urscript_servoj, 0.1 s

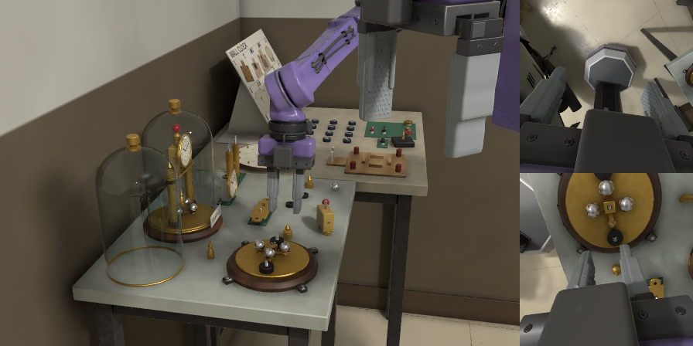R joints 115 97 43 124 -81 -76 0, 378 -378 101, 10 11 -99, 77 -63 1, 33. L joints 142 19 46 82 -8 -99 69, 531 125 414, 0 0 -100, 0 -100 0, 94. Torso joints 821. Base. Camera 836 473 551, -40 -84 -37, -90 44 -2
servoj([2.0055, 1.6908, 0.7507, 2.1572, -1.4096, -1.3346, -0.0028]) # right
rq_move(165) # right
servoj([2.4805, 0.3316, 0.7953, 1.4246, -0.1445, -1.7253, 1.2056]) # left
rq_move(0) # left
set_torso([0.821])
set_base([0.000, 0.000, 0.0000])

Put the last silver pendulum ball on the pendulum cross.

servoj([1.9152, 1.9890, 0.8718, 2.2204, -1.4228, -1.4897, -0.1538]) # right
servoj([2.4814, 0.3319, 0.7952, 1.4236, -0.1441, -1.7268, 1.2055]) # left
set_base([0.000, 0.000, 0.0001])
